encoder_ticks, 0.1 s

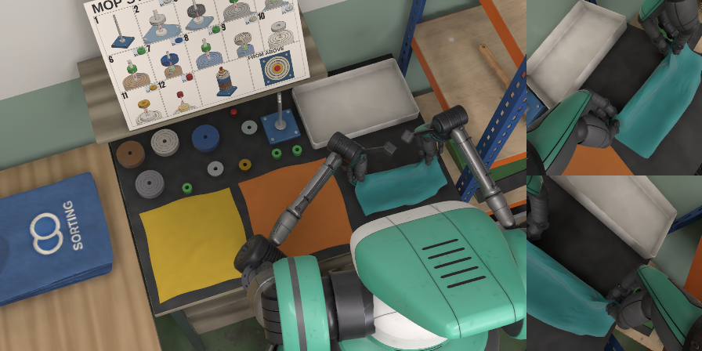R joints 25 20 -21 86 25 -90 7, 472 -198 52, -43 -9 -90, 88 18 -44, 0, tips 15 38 122, 22 50 126, 5 51 124, -13 47 122, -27 49 110. L joints 34 12 -48 84 34 -82 37, 435 -19 54, -45 -10 -89, -88 24 41, 0, tips 17 -52 118, 21 -63 125, 4 -60 124, -13 -58 122, -28 -87 110. Torso joints 358. Base. Camera -261 254 1709, 41 -1 -91, -12 -99 -4
2331,2270,1805,3026,2328,1020,2128,0,15,38,122,22,50,126,5,51,124,-13,47,122,-27,49,110,2435,2190,1499,3009,2430,1118,2465,0,17,-52,118,21,-63,125,4,-60,124,-13,-58,122,-28,-87,110,358,0,0,2048

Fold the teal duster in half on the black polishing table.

2335,2264,1802,3004,2320,1058,2122,0,19,68,107,19,27,114,5,42,120,-13,47,122,-27,49,110,2439,2185,1491,2987,2411,1144,2459,0,19,-69,108,21,-43,117,5,-54,121,-13,-57,122,-27,-88,110,358,0,0,2048
